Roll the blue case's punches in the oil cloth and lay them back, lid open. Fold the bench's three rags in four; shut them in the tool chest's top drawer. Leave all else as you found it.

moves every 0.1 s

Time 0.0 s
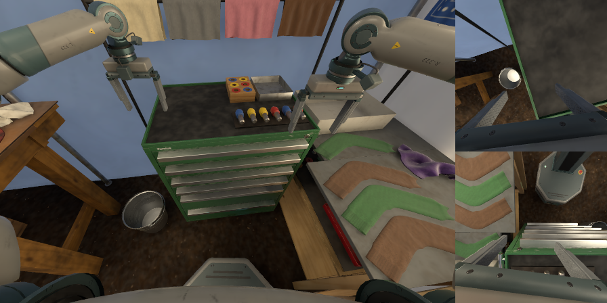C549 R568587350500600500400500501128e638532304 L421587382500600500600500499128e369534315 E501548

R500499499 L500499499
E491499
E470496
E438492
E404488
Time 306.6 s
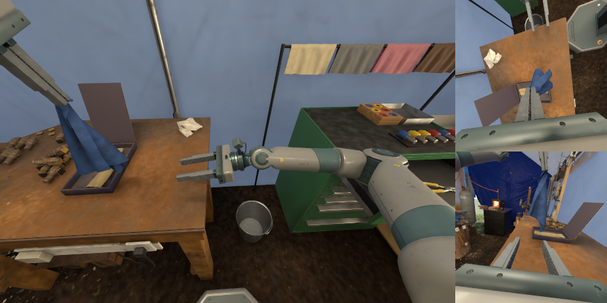C542 R458598336402517494494499600060e608585326 L402540338498595531502531405002e349503257 E497542

hold
hold
hold
hold
hold
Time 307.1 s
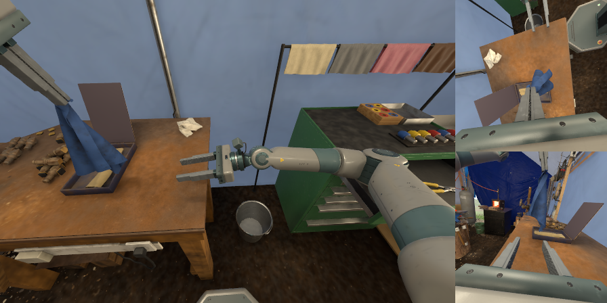C542 R458598336402517494494499600060e608585326 L402540338498595531502531405002e349503257 E497542

hold
hold
hold
hold
hold
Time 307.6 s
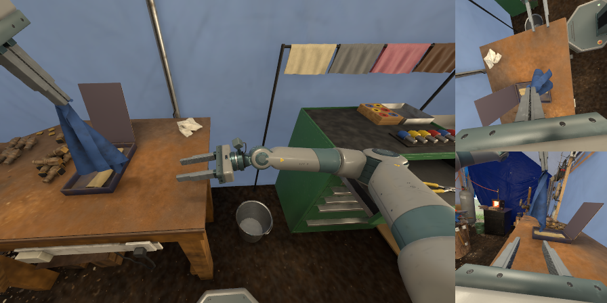C542 R458598336402517494494499600060e608585326 L402540338498595531502531405002e349503257 E497542

hold
hold
hold
hold
hold
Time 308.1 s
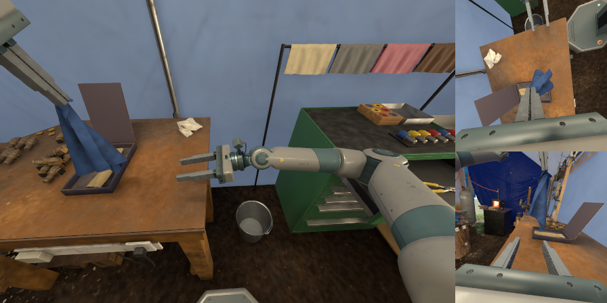C542 R458598336402517494494499600060e608585326 L402540338498595531502531405002e349503257 E497542

hold
hold
hold
hold
hold
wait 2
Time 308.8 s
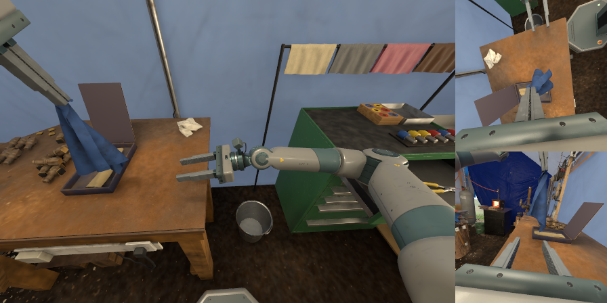C542 R458598336402517494494499600060e608585326 L402540338498595531502531405002e349503257 E497542

R493497498500499500470
R485493497
R472489496500497500500
R463485495500496500500
R456482495499495500500
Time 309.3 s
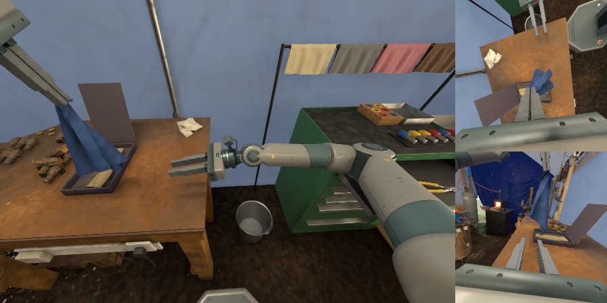C542 R450596336402517491490500600030e602583330 L402540338498595531502531405002e349503257 E497542

R454481494500494501500
R453480494500494501500
R453480494500494501500
R454481494500495501500
R454482494500495501500
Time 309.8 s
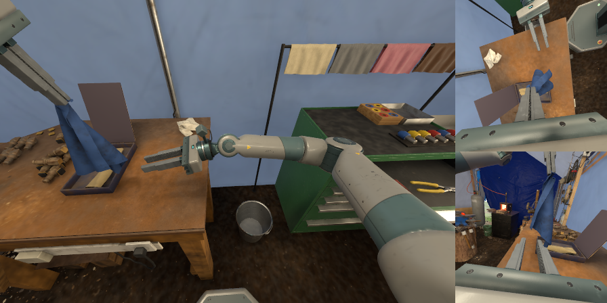C542 R432589334403516483482500598030e584582337 L402540338498595531502531405002e349503257 E497542

R457485494500496501500
R460488494500497500500
R465493494500498500500
R469497493 L502499499
R471500493
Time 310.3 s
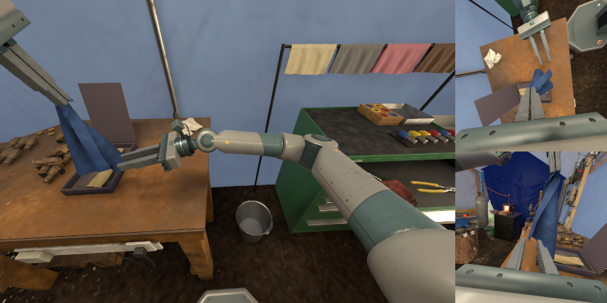C542 R417586332404516479478500598030e568582340 L402540338498595531502531405002e349502257 E497542

R472501493
R472501493e471496502
R473501493e472494502
R477500494
R482500495
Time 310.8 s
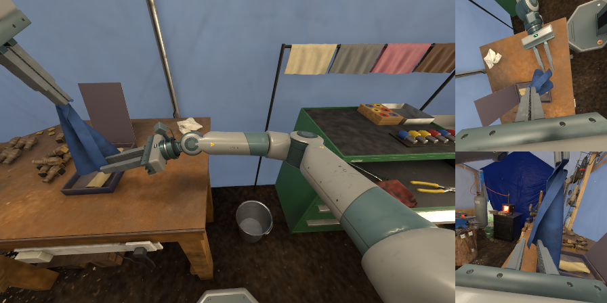C542 R407586330404516479479500598030e557579341 L402540338498595531502531405002e349502257 E497542

hold
R495499497
hold
R500499499
hold
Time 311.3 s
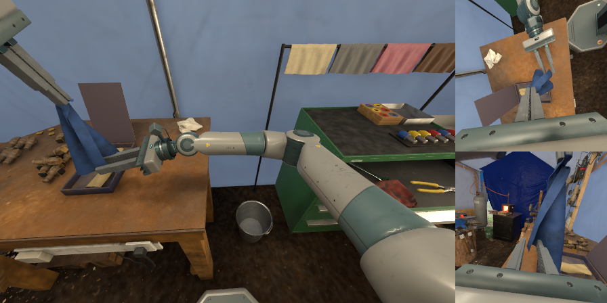C542 R404586329404516479479500598030e554578341 L402540338498595531502531405002e349502257 E497542

hold
hold
hold
R502499498500500500470
hold
hold
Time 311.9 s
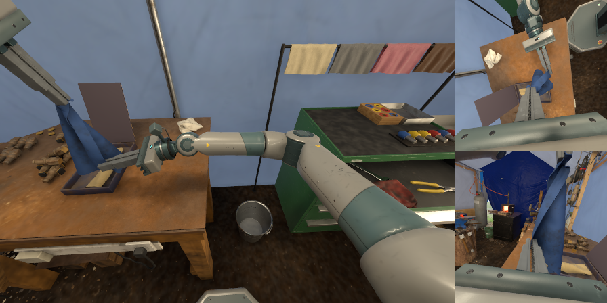C542 R404586329404516479479500598002e554578341 L402540338498595531502531405002e349502257 E497542

R501498499
hold
hold
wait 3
R504499499501501499500 L501499498500503501500
R507499499501501498500 L502500498500508503500
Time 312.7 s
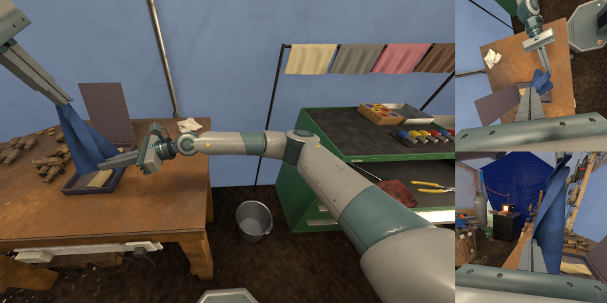C542 R404586329404516479479500598002e554578341 L402540338498595531501531405002e349502257 E497542

R511498499502502495500 L502501498499514505500
R514498499503502494500 L502501499499519506500
R517497499504503492500 L502501499499523507500
R519498500504503492500 L501502499499524507500
R519497499504503492500 L501502499499525508500
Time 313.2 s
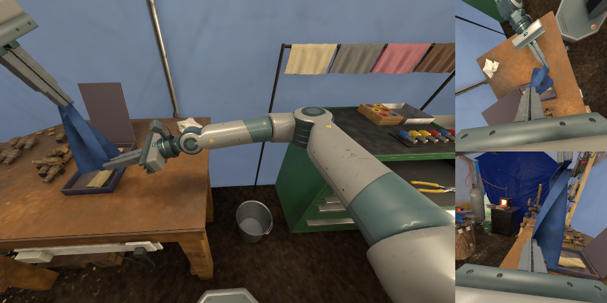C542 R408586330404523482482499598002e557558344 L402541338498595530480529406002e349504259 E497542

R519498500504504491500 L501502498499525508500
R519497500504504491500 L501502498499526508500
R520497501504504491500 L501502498499525508500e500502503
R521498501504504491500e490432482 L501502498499525508500
R521498502504504492500e491441481 L502502499499525508500
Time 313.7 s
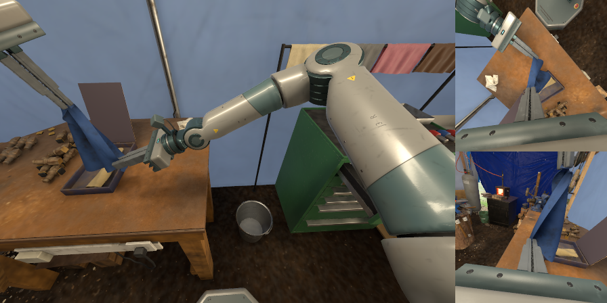C542 R416585330407535489486495599002e554523339 L402542338498596529444523420002e349505260 E497542

R521498502504504492500e491447480 L503502499499526508500
R520497502504504492500e492452480 L502502499499526508500
R519497501504503491500e494459481 L501503499499525507500
R518496501504503490500e497465482 L501503499499525507500
R518496501503502490500e502474486 L502505499499525506500
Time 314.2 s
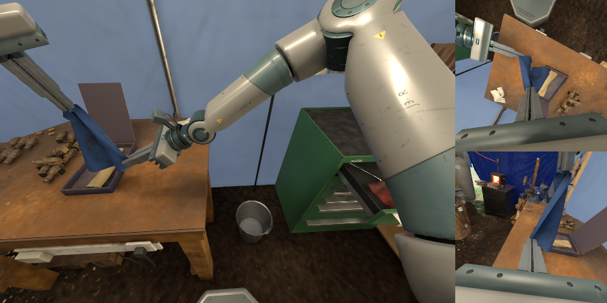C542 R422585331410544495490492599002e551503331 L402543338498596528421516441002e348506261 E497542

R518495502502502489500 L503506499498526506500
R518495503501502489500 L503507499498526506500
R518494503501502489500 L503507499498526506500
R517494502501501489500 L502507499499525506500
R517494502501501489500 L502507499499525506500
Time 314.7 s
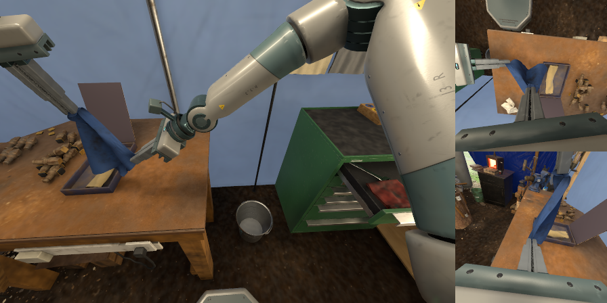C542 R429583333418557498491490599002e554496327 L403546338500597526405508471002e348509262 E497542

R517494502501501488500 L502507499499526505500
R518494502501501488500 L503507499499526505500e499505503
R518493502501501489500 L502508499498526505500
R518493502501501489500 L502508499499525506500
R517493502501501489500 L502508499499526506500
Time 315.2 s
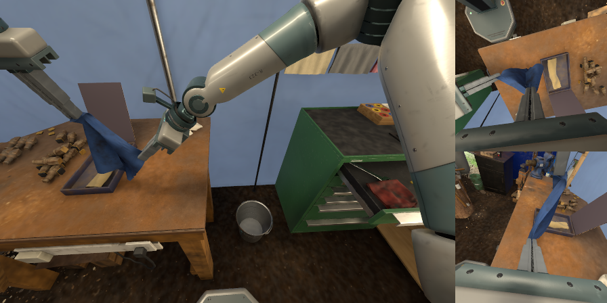C542 R435581334428570500491491599002e559493326 L403550338502597524400500508002e347511263 E497542

R518493503501501488500 L503507499499526506500
R517493502501501488500 L502508498498526505500
R517493502501502488500 L502507498498525505500
R516491501501502488500 L502508498499525505500
R515490501501502488500 L503509498499526504500e499505503
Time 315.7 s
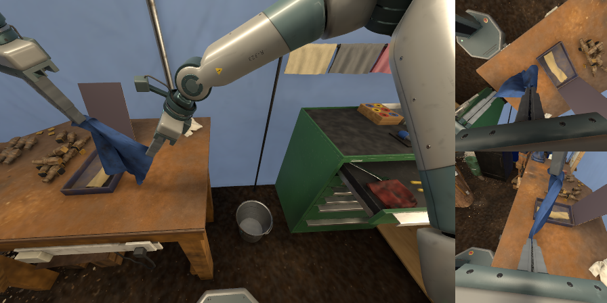C542 R441579336439579502491491599002e559490323 L403553338502598521408494538002e346513265 E497542

R514489501501502487500 L503510497499526504500
R513488501501502487500 L503510497499526503500
R512487502501502487500 L504511497499526503500
R511487501501502487500 L504511497499526503500
R511487501502502486500 L504510497499527503500
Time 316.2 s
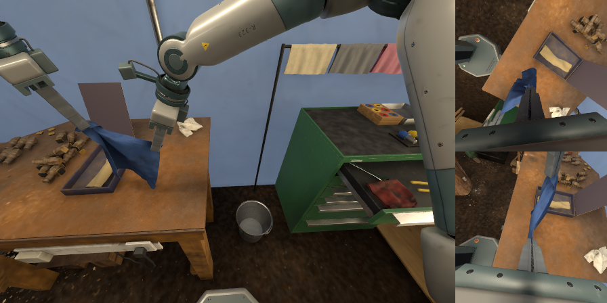C542 R446574337454589504492491599002e556485319 L404557338505598519429490570002e346516266 E497542

R512487501502502486500 L503510496499527503500
R513487501502502486500 L503510496499526503500
R512486501502502487500 L503510496499526503500e499506503
R512486501501502487500 L503511497499526503500e499505503
R512486501501502487500 L503510497499526503500
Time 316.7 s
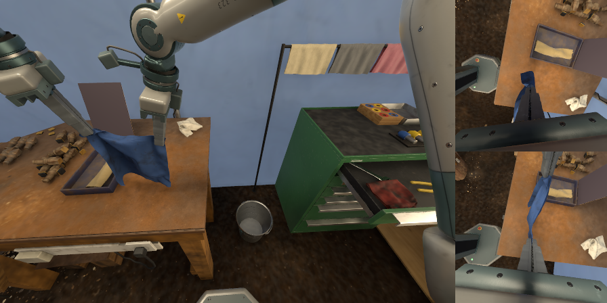C542 R450570337471596507493490599002e549480314 L405562337507599515458489590002e345519267 E497542

R512486502501502486500 L503511497499526503500
R512486501501502487500 L503510497499525503500
R511488501502502488500 L502509497499522502500
R509489500501502491500 L502506497500518502500
R507493499501501494500 L502504497500512501500
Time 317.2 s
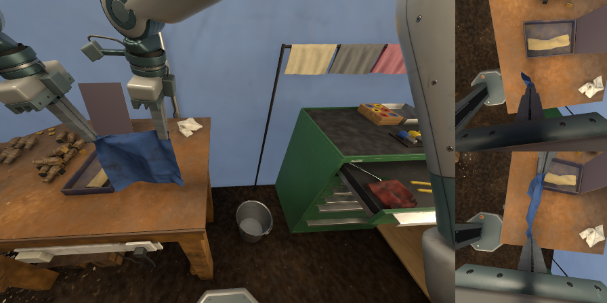C542 R454565338488599509494490599002e542477310 L405566336508599511488490599002e345521268 E497542

L502501498
hold
hold
hold
hold
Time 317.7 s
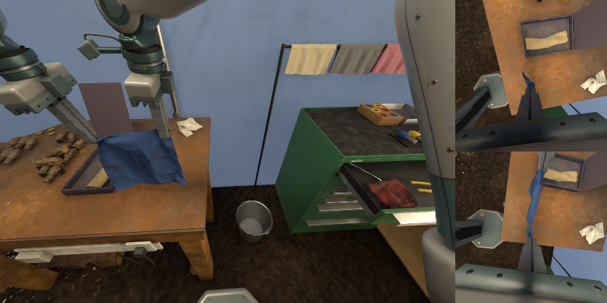C542 R455564338490599510494490599002e541476309 L406567336508599511494489599002e345522268 E497542

hold
R501499499
hold
hold
hold
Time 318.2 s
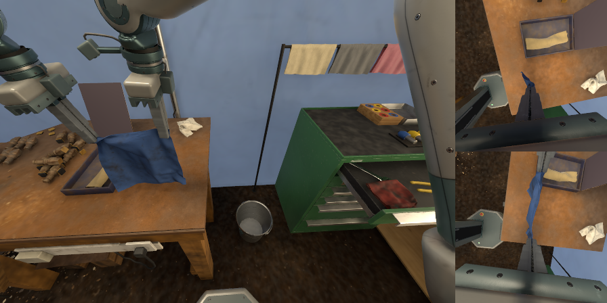C542 R455564338490599510494490599002e541476309 L406567336508599511494489599002e345522268 E497542

hold
R501500499
R502503498 L501503498
R503507497500500499500 L500508497500500501500
R504513496 L498516495
R504517496500501498500 L497522494
R504521498 L497525496500500501500e496509496
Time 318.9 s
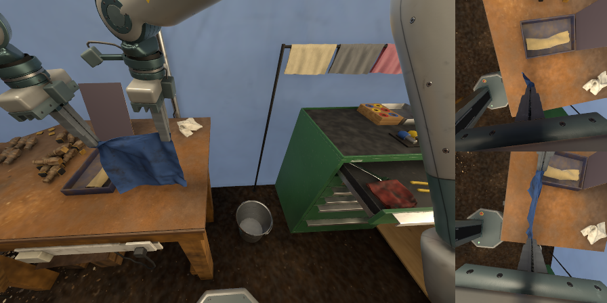C542 R455568338491599510494490599002e541477310 L405571335507599511494489599002e344524267 E497542

R503522501 L497526500
R502523507 L499525505
R502522512501500500500 L499524511
R501522517 L500523516
R501522520 L500522519
